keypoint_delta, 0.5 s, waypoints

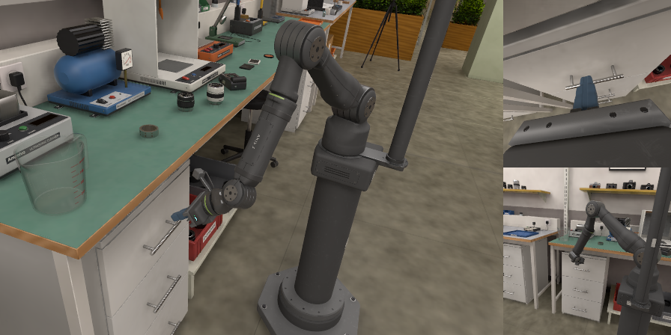R -153 679 867, -77 59 26, 32 0 95, 0. Camera 1424, 5 50 87, 100 -9 0

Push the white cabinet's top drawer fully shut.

R538489488470500409529500589
